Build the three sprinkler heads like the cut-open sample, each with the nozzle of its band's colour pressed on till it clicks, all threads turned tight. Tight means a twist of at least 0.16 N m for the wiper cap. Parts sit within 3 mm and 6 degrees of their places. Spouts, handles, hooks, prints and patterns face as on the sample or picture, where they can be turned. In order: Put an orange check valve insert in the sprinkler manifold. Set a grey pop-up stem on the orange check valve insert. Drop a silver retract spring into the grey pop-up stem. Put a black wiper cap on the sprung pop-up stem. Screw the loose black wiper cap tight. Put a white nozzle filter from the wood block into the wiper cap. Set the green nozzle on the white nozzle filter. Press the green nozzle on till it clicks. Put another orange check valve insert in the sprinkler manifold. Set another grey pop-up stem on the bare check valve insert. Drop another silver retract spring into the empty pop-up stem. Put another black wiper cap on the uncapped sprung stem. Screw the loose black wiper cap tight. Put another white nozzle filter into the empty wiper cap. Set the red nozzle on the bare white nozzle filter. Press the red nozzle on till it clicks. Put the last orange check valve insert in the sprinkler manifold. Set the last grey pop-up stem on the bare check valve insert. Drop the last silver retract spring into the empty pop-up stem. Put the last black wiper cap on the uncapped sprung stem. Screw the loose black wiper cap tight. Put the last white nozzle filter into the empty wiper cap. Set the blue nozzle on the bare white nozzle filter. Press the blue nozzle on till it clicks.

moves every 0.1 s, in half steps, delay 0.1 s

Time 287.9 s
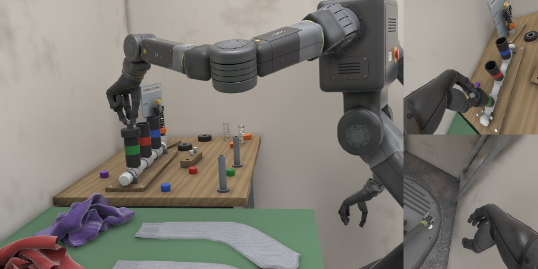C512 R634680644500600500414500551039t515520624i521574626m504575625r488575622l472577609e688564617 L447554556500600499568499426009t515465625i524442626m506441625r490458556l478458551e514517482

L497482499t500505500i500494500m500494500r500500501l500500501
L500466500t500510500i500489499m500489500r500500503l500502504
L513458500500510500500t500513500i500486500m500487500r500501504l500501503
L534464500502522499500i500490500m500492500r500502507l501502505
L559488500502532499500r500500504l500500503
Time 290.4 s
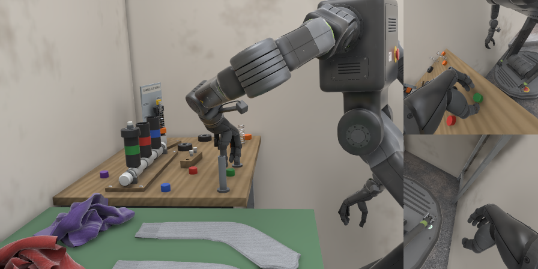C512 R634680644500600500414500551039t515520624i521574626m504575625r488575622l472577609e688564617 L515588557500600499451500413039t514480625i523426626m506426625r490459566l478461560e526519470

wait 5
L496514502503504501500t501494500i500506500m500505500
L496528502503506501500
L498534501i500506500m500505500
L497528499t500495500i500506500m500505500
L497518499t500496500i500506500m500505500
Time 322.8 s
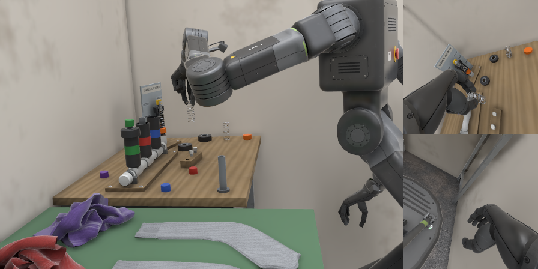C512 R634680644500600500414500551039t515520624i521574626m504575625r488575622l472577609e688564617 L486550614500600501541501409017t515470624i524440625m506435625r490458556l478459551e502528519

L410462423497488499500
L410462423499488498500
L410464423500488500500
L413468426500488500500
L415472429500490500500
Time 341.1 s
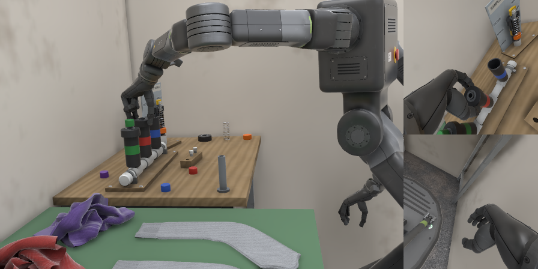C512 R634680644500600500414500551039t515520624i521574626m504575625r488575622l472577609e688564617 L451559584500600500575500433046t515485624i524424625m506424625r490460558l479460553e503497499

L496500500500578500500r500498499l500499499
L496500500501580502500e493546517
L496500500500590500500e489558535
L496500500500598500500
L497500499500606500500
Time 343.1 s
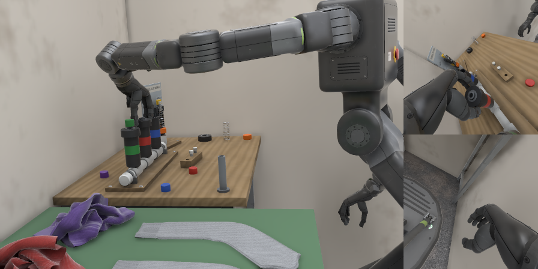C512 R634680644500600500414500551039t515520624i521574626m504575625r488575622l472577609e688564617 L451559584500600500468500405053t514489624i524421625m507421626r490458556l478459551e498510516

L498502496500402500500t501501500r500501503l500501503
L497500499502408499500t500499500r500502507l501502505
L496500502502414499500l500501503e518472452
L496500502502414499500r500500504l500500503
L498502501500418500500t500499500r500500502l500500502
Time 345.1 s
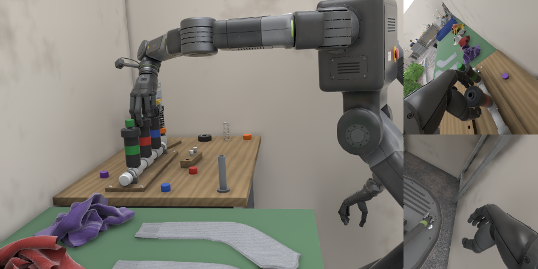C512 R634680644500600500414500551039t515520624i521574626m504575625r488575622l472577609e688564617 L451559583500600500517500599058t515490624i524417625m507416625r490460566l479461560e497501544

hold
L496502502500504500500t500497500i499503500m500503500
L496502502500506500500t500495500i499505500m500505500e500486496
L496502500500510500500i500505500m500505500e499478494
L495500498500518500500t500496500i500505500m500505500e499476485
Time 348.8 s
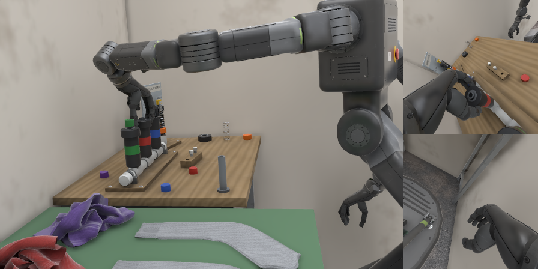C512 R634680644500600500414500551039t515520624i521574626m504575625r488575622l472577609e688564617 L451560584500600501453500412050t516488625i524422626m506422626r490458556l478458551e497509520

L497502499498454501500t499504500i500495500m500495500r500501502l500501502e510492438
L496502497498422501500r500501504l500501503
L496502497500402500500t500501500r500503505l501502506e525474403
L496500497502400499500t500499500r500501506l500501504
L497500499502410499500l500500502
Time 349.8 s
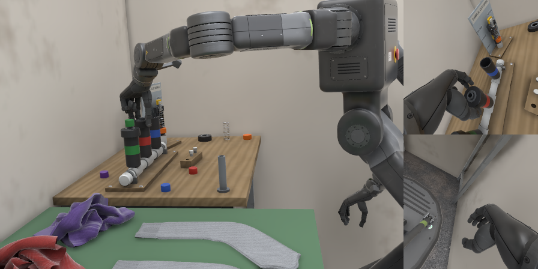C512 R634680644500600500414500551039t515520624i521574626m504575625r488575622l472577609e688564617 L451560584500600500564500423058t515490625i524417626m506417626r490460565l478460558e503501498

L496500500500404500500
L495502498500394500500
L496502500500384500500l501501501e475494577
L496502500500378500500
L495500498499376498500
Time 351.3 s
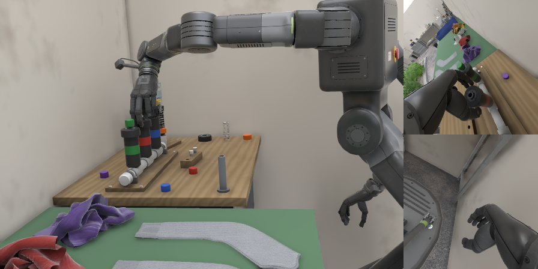C512 R634680644500600500414500551039t515520624i521574626m504575625r488575622l472577609e688564617 L451560583500600500517500598058t515490625i524417626m506417626r490460566l479461559e498499544

Lt500499500i500501500m500501500
L496502500500502500500t500495500i500505500m500505500
L496502500500504500500
L497500499500508500500i500505500m500505500
L497500499500512500500t499501500i500505500m500505500
L496500500500540500500i500506500m500501500
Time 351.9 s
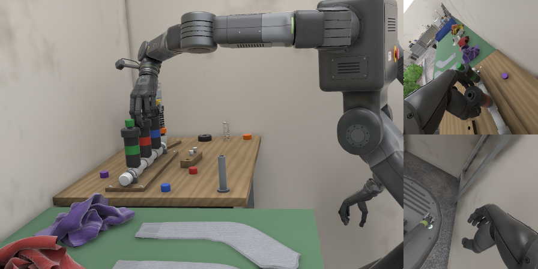C512 R634680644500600500414500551039t515520624i521574626m504575625r488575622l472577609e688564617 L451560583500600500520500598050t516487625i524421626m506421626r490460566l479461559e497499544

L496502500500576500500t499498500i499501500m500501500
L496502500500604500500t500489499i499504499m500505498r500500498l500500499e496470412
L497502499500612500500t501480497i499508498m500509497r500500497l500500497
L497502499500614500500t501477496i499511498m500511497l501500497
L496500500500612500500r500500497
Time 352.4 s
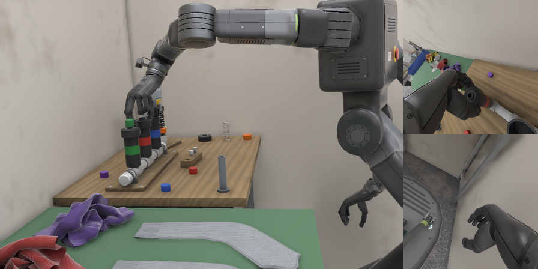C512 R634680644500600500414500551039t515520624i521574626m504575625r488575622l472577609e688564617 L451560583500600500574500568047t516486625i524424625m506424625r490460564l479461558e497494529

L496500500500612500500t500477496i499512498m500512497r500500497l501499498e516496399
L496500500500612500500l500500498
L497500499500610500500r500500497l500500498e522500418
L497500499502608499500l500500498
L496500500502600499500e518492448
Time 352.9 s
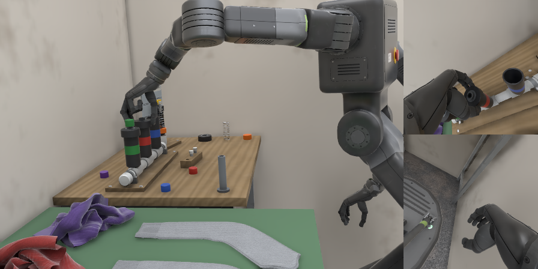C512 R634680644500600500414500551039t515520624i521574626m504575625r488575622l472577609e688564617 L451560584500600499598500481046t516486625i524424625m506424625r490460560l479461555e500494506

L496500500502588499500t500478496r500499498l500499498
L495500498502578499500
L495500498502576499500
L495500498502574499500r499499498l500499499
L496500500501574502500e495546507
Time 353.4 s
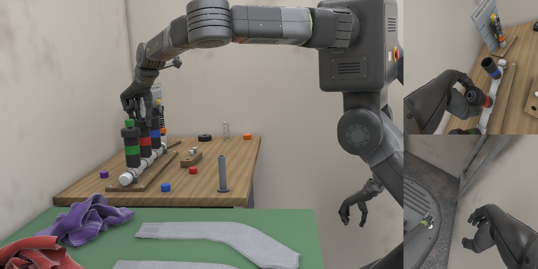C512 R634680644500600500414500551039t515520624i521574626m504575625r488575622l472577609e688564617 L451560584500600500558499419046t516486625i524424625m506424625r490459558l479460552e503495499

L494500501500582500500e492566523
L495500498500592500500r500498499
L495500498501602497500
L496500500500608500500
L496500500502592499500
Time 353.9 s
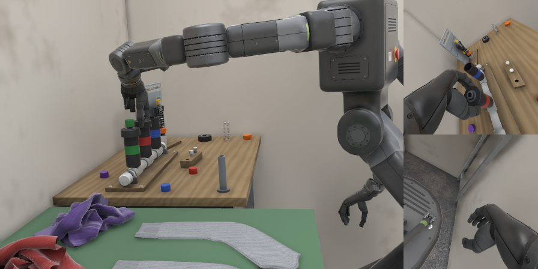C512 R634680644500600500414500551039t515520624i521574626m504575625r488575622l472577609e688564617 L451560584500600500490499400046t516486625i524424625m506424625r490457556l478459551e500507507

L496500500502556499500
Lt498477495m499511497
hold
hold
L496500500497498499500t499487498i499506499m500506498
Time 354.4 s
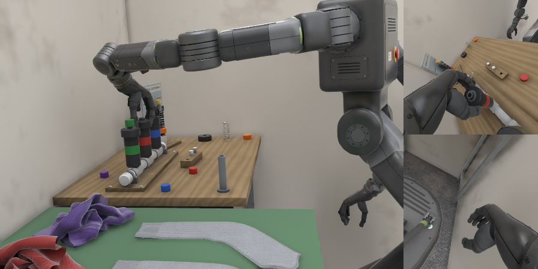C512 R634680644500600500414500551039t515520624i521574626m504575625r488575622l472577609e688564617 L452560584500600501450501413046t517486624i524424625m506424625r490457556l478459551e497509521

L494500501497496499500t500499500i500501500m500501500
L494500501499494498500t500501500i500499500m500499500
L496500500500490500500t500501500i500498500m500499500
L496500500500478500500t500501500i500498500m500498500
L497500499499462498500t500502500i500498500m500497500
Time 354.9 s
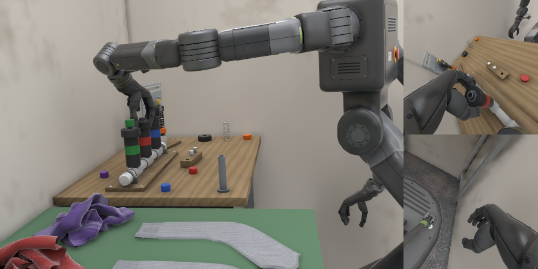C512 R634680644500600500414500551039t515520624i521574626m504575625r488575622l472577609e688564617 L451560584500600500453500412050t517488624i524423625m506423625r490457556l478459551e497509520

L496502497499430498500t499504500i500495500m500495500r500501502l500501502
L496502497500406500500t499503500r500502506l500501503e524480404
L496502497500398500500t499500500m500497500r500501504
L497500499502406499500r500503504l501501505
L496502502502414499500t499498500r500502504
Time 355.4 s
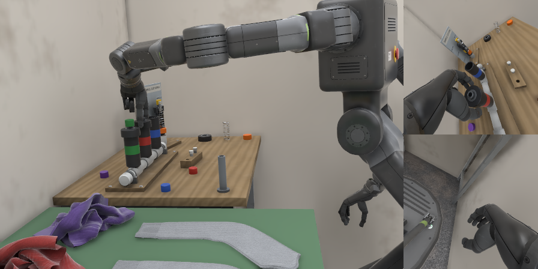C512 R634680644500600500414500551039t515520624i521574626m504575625r488575622l472577609e688563617 L451560583500600499510499401059t516491624i524417625m506417625r490458560l478460554e501506503

L496500502502418499500t499499500l501501504e509470475
L496500502502418499500l500500502
L497502499500418500500r500500502l500500502e500470500
L496502497500414500500
L495500498500408500500r500499501
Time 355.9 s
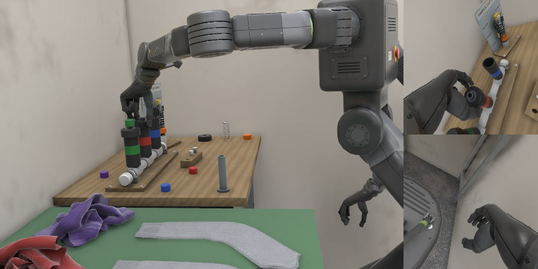C512 R634680644500600500414500551039t515520624i521574626m504575625r488575622l472577609e688564618 L451560584500600500572499431058t515490624i524417625m506417625r490460565l478461559e503500498

L493500499500398500500r500499501
L496502500500388500500e477492571
L496502500500380500500
L495500498500376500500
L496502497499376498500e483504609
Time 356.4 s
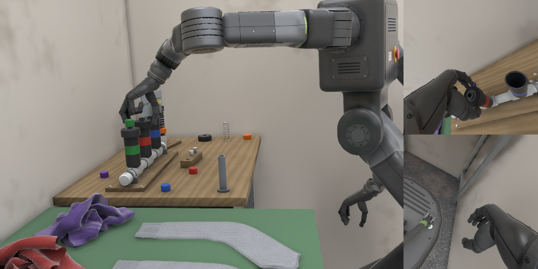C512 R634680644500600500414500551039t515520624i521574626m504575625r488575622l472577609e688564617 L451560584500600500600500510058t515490624i524417625m506417625r490460566l479461560e499498511

L499502498499376498500
L499502498499374498500
L502504499498374496500e503504614
L500502500499396498500e508486596
L498498501498442501500
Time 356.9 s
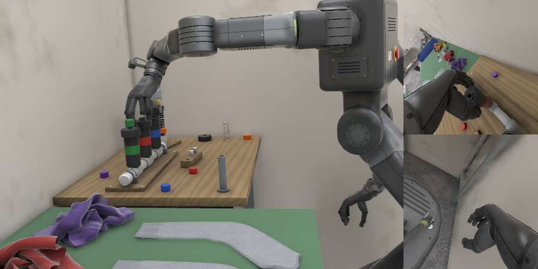C512 R634680644500600500414500551039t515520624i521574626m504575625r488575622l472577609e688564617 L451560583500600500542500591058t515490624i524417625m506417625r490460566l479461560e497501537

L497498499500480500500
hold
hold
L497502499500504500500t500498500i499502500m500502500
L496502500500508500500t500495500i499505500m500505500
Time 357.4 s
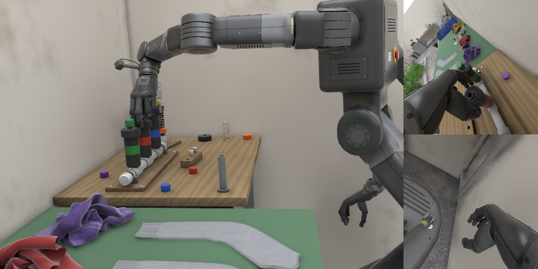C512 R634680644500600500414500551039t515520624i521574626m504575625r488575622l472577609e688564617 L451560583500600500517500599058t515490624i524417625m506417625r490460566l479461560e498499544

L496502500500510500500
L496502500499518498500t500495500i500505500m500505500
L497502499500550500500t500501500i500505500m500505500
L496502500500586500500t500501500i501500500m500501500e495474426
L497502499502608499500t500492499i500503500m500503499r500500499l500500499
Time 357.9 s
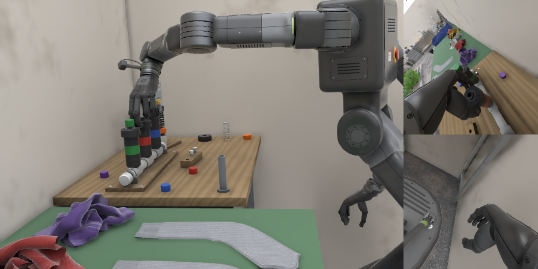C512 R634680644500600500414500551039t515520624i521574626m504575625r488575622l472577609e688564617 L451560583500600499532501595050t515487625i523422625m506422626r490460566l479461560e497498541

L497502499500612500500t501481497i499506499m500506498r500500497l501500497e502476402
L496500500500612500500t501476496i499510498m500510497
L496500500500612500500t500478496r500500497e514488398
L496500500502614499500t500477496i499511498m500512497r500500497l501500498
L496500500502614499500l500500498e521496407
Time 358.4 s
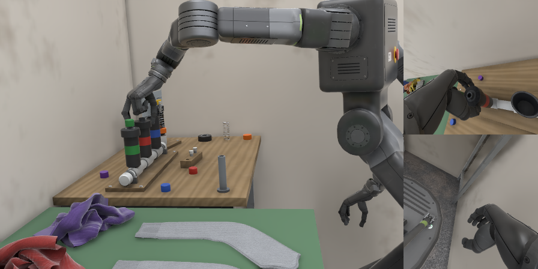C512 R634680644500600500414500551039t515520624i521574626m504575625r488575622l472577609e688564617 L451560584500600500595500531046t516485624i524424625m506423625r490460563l479461557e498494518

L496500500500612500500r500500497l500500498
L496500500500606500500t499477496r500500497l500500498e522494434
L496500500502596499500
L495500498502584499500r500499497l500499498
L495500498503576501500
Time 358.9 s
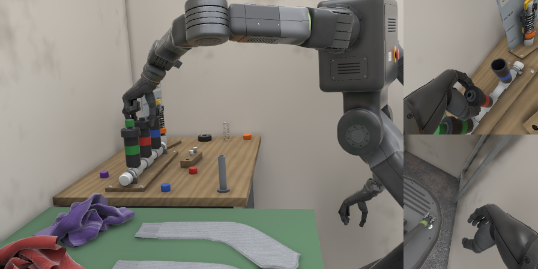C512 R634680644500600500414500551039t515520624i521574626m504575625r488575622l472577609e688564617 L451560584500600499583499444046t516485624i524424625m506423625r490460559l479461554e502493501

L495500498503574501500
L493500499502574499500r499499499l500499498
L494500501500574500500e496548509
L494500501500582500500e488566529
L495500498500592500500r500498499
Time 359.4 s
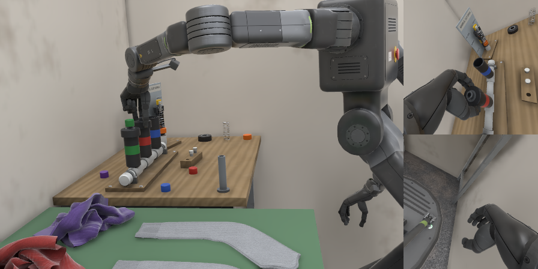C512 R634680644500600500414500551039t515520624i521574626m504575625r488575622l472577609e688564617 L451561584500600499534500406046t516485624i524424625m506423625r490458557l478459551e502500500

L495500498501602497500
L496500500501608497500
L496500500501586497500
L496500502502546499500
hold
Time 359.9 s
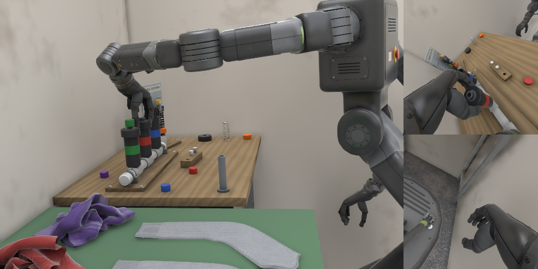C512 R634680644500600500414500551039t515520624i521574626m504575625r488575622l472577609e688564617 L451561584500600500456500410046t516485625i524424625m506423625r490457556l478459551e498509518

hold
L496500500499500498500
hold
Lt498477495m500511497l500499500
Lt498484497i499508499m500508498
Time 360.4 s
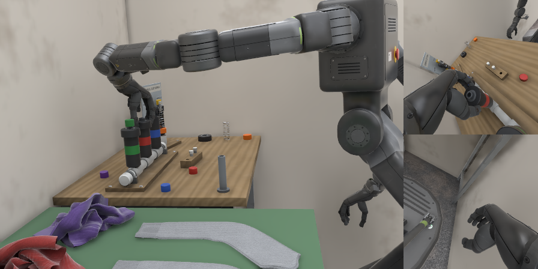C512 R634680644500600500414500551039t515520624i521574626m504575625r488575622l472577609e688564617 L452561584500600500451500413046t516485625i524424625m506423625r490457556l478459551e497509521

L496500500500498500500t499495500i500502500m500502500l500500501
L494500501500496500500t500501500i500499500m500499500l500501500
L496500500499494498500t500501500i500499500m500499500
L496500500499490498500t500501500i500498500m500498500
L496500500500478500500t500502500i500498500m500498500
L496502500500460500500t500504500i500495500m500495500r500501502l501500501
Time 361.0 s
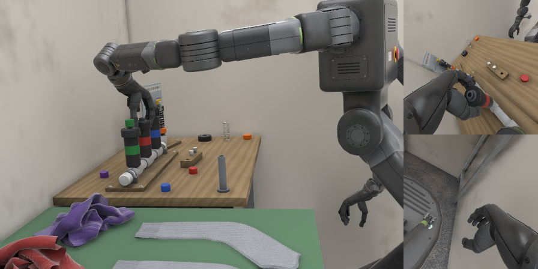C512 R634680644500600500414500551039t515520624i521574626m504575625r488575622l472577609e688564617 L451560584500600500454500411051t516488625i524422625m506421625r490457556l478459551e497509520

L496502497500428500500t499503500r500502503l501501503
L496502497500404500500t499501500r500502507l501502506e524478404
L496500497502400499500r500500505
L497500499502408499500r500501503
L498502501502416499500r500500502l500500502e513468461
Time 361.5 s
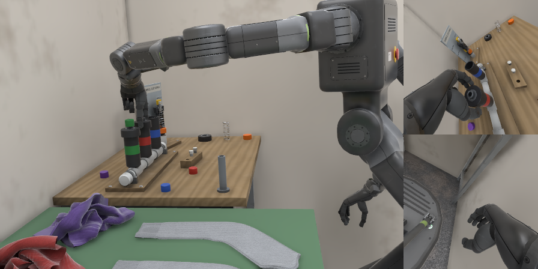C512 R634680644500600500414500551039t515520624i521574626m504575625r488575622l472577609e688564617 L451560583500600499511499401059t516491625i524417625m506417625r490459562l478461556e501506503

L496502502502420499500r500500502
L496502502502420499500r500500502l501500502
L497502499500420500500r500500502e500476500
L496500497500414500500l501500502
L495500498500406500500r500501501l500500501
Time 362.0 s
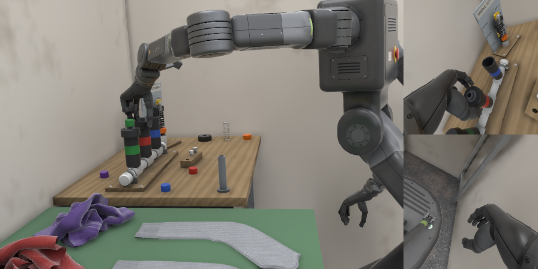C512 R634680644500600500414500551039t515520624i521574626m504575625r488575622l472577609e688564617 L451561584500600500571499430058t516490625i524417625m506416625r490459565l479461559e503500498

L495502498500396500500r500501501
L496502500500388500500e477492571
L496500500500380500500
L495500498500376500500
L497502499499376498500e483506609
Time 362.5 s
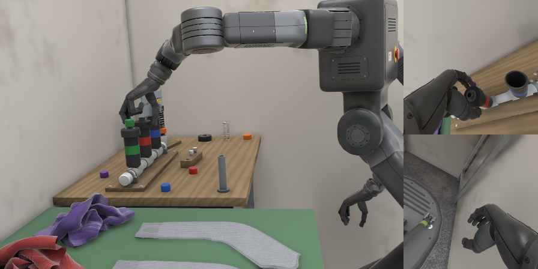C512 R634680644500600500414500551039t515520624i521574626m504575625r488575622l472577609e688564617 L451560583500600500600500510058t516490625i524417625m506416625r490460566l479461560e499498511

L498502496499376498500
L499500498499376498500
L501504497498376496500e503512612
L500504500498398496500e508494596
L498500501499442498500
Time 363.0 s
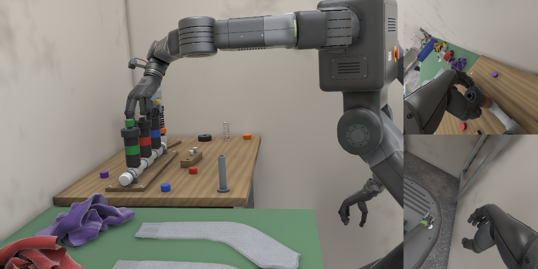C512 R634680644500600500414500551039t515520624i521574626m504575625r488575622l472577609e688564617 L451561583500600500542500591058t516490625i524417625m506416625r490460566l479461560e497502537

L498500501500480500500
L499500498
L497502499500500500500
Lt499498500i500502500m500502500
L496502500500502500500t499496500i500505500m500505500
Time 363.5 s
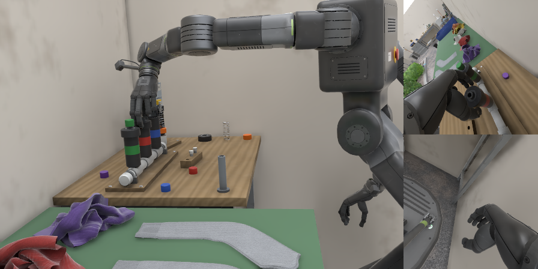C512 R634680644500600500414500551039t515520624i521574626m504575625r488575622l472577609e688564617 L451560583500600500517500598058t516490625i524417625m506416625r490460566l479461560e497500544

L496502500500506500500t500495500m500505500
L496502497500510500500t500496500i500505500m500505500
L497500499500516500500t500501500i500505500m500505500
L497500499500548500500i500505500m500505500
L496502500500584500500t500493499i499502500m500502499r500500499e495472430
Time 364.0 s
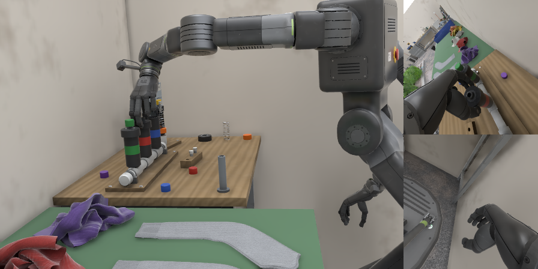C512 R634680644500600500414500551039t515520624i521574626m504575625r488575622l472577609e688564617 L451560583500600500523500597050t515488625i524423625m506422626r490460566l479461560e497500543

L496502500502610499500t501483498i499505499m500505498r500500497l500500498
L496502502500616500500t501475496i499509498m500508497l501500497
L496502500500616500500t501477496i499510498m500509497r500500497
L496500500500616500500t501477495i499512498m500511497r500500497l501499497e513490396
L496500500500616500500t501477496r500500497
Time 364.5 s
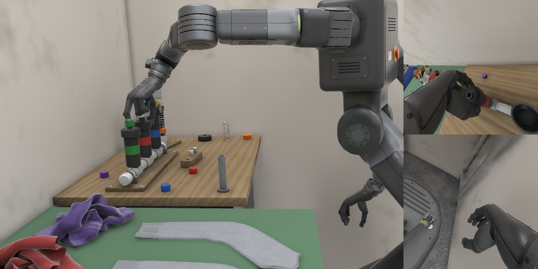C512 R634680644500600500414500551039t515520624i521574626m504575625r488575622l472577609e688563617 L451561583500600500588500547047t515486624i524424625m506424625r490460563l479461557e497496522

L496500500500616500500r500500497l500500498e523498406
L496500500502610499500r500500497l500500498
L496500500502602499500e523492436
L496500500502588499500r500499497l500499498
L496498500500572500500
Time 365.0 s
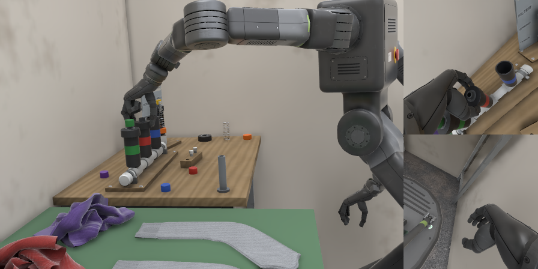C512 R634680644500600500414500551039t515520624i521574626m504575625r488575622l472577609e688564617 L451561584500600500590500457047t515485624i524424625m506424625r490460559l479460554e502495502

L496500500502560499500
L496498500502556499500r499499499l500499499
L496498500502556499500e502510495
L496500500501556502500
L498500501501556502500t497477496m500510498r500498499l500499499
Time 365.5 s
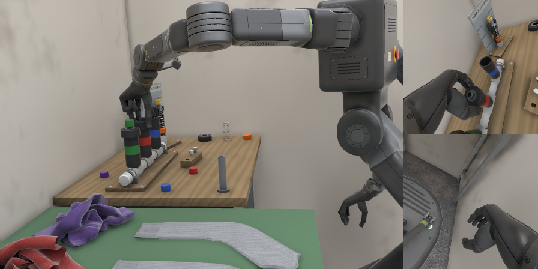C512 R634680644500600500414500551039t515520624i521574626m504575625r488575622l472577609e688564617 L451561584501600500556499417046t517486624i524423625m506424625r490458557l478459552e503497499

L498500501500556500500
L498498501500550500500
L498500501500538500500t494477495
L498500501500526500500
L497500499500498500500t490477495
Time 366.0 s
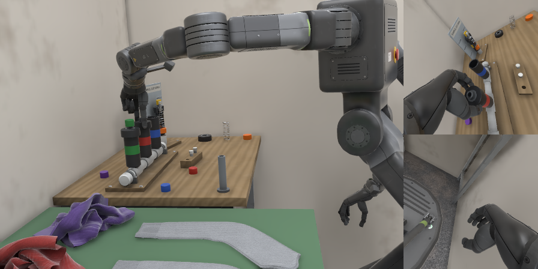C512 R634680644500600500414500551039t515520624i521574626m504575625r488575622l472577609e688564617 L451561584500600500519500402046t521485625i524424625m505425625r490457556l478458551e502502502

hold
Lt488477495i500511498
hold
hold
L496502500500504500500t493481497i499509499m501508498
L496500500500506500500t496492499i500504500m501503499
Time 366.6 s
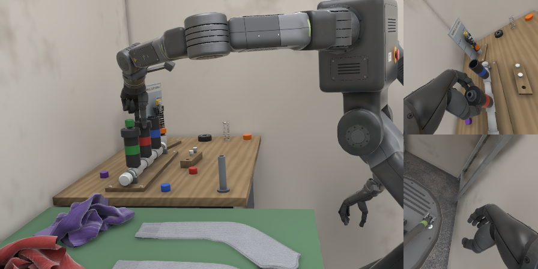C512 R634680644500600500414500551039t515520624i521574626m504575625r488575622l472577609e688564617 L451561584500600500521500402046t519485625i524424625m505425625r490457556l478458551e502502502

Lt499500500i500499500m500499500
Lt500501500i500499500
L497500499t500501500i500498500m500498500
L497496499t499501500i500498500m500497500
L497486499t499503500i500496500m500495500
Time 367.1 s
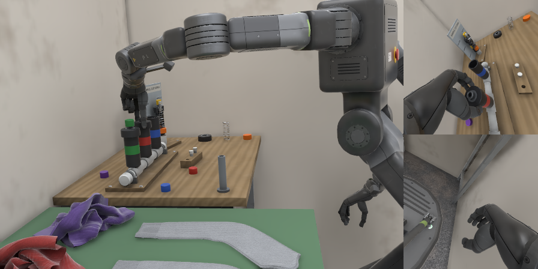C512 R634680644500600500414500551039t515520624i521574626m504575625r488575622l472577609e688564617 L451561584500600500519500402051t520488625i524422626m505423626r490457556l478458551e502502502

L497472499500498500500t497505500i500494500m501493500r500501502l500501501
L497458499t497503500i499495500r500502506l500502503
L497450499t497501500r500502504l501502506
L497464499t498499500r500502506l501501504
L496486497r500501505l501502503
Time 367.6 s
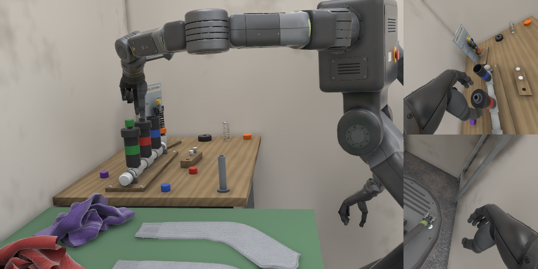C512 R634680644500600500414500551039t515520624i521574626m504575625r488575622l472577609e688564617 L451552584500600500519500402061t516492625i524416626m506416626r490459560l478460555e502499501

Ll501501503
hold
Lr500500501
L509508504499494498500t500496500i500505500m501506500r500500501l500500501
L530518514499484498500t500490500i500511500m501511500l500500501
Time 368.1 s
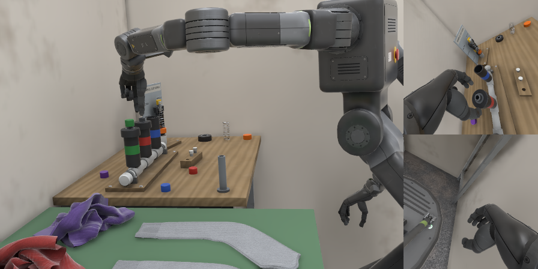C512 R634680644500600500414500551039t515520624i521574626m504575625r488575622l472577609e688564617 L451551584500600500520500402060t515491625i524416626m506416626r490460565l479461559e502499501

L554530521500474500500t500489500i500512500m500512500e511486474
L571540528500466500500t500490500i500512500m500511500e513482473
L581546529502462499500t500491500i500506500m500506500
L582552531502460499500t500496500i500504500m500504500
L579558530499460498500t500499500m500501500
